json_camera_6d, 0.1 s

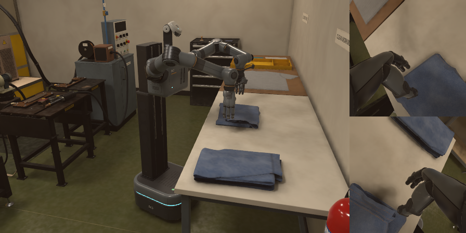R 333 -29 1755, 14 64 75, -21 77 -61, 65, tips 17 6 123, 27 88 125, 6 88 125, -16 88 121. L 469 -179 2111, -11 99 -12, -25 -14 -96, 62, tips 17 -8 124, 27 -86 125, 6 -88 125, -16 -88 121. Base. Camera 1590, -2 -93 -37
{"right": {"position": [0.333, -0.029, 1.755], "rotation": [0.967, 0.071, -0.244, -0.210, 0.765, -0.609], "gripper": 0.065, "thumb": [0.017, 0.006, 0.123], "index": [0.027, 0.088, 0.125], "middle": [0.006, 0.088, 0.125], "ring": [-0.016, 0.088, 0.121]}, "left": {"position": [0.469, -0.179, 2.111], "rotation": [0.963, 0.073, -0.259, -0.247, -0.143, -0.958], "gripper": 0.062, "thumb": [0.017, -0.008, 0.124], "index": [0.027, -0.086, 0.125], "middle": [0.006, -0.088, 0.125], "ring": [-0.016, -0.088, 0.121]}, "base": [0.000, 0.000, 0.000]}

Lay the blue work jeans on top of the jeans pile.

{"right": {"position": [0.348, -0.026, 1.767], "rotation": [0.966, 0.073, -0.249, -0.213, 0.770, -0.601], "gripper": 0.064, "thumb": [0.017, 0.007, 0.123], "index": [0.027, 0.087, 0.125], "middle": [0.006, 0.086, 0.125], "ring": [-0.016, 0.087, 0.121]}, "left": {"position": [0.474, -0.182, 2.141], "rotation": [0.963, 0.080, -0.257, -0.244, -0.144, -0.959], "gripper": 0.064, "thumb": [0.017, -0.006, 0.124], "index": [0.027, -0.086, 0.125], "middle": [0.006, -0.087, 0.125], "ring": [-0.016, -0.087, 0.121]}, "base": [0.000, 0.000, 0.000]}
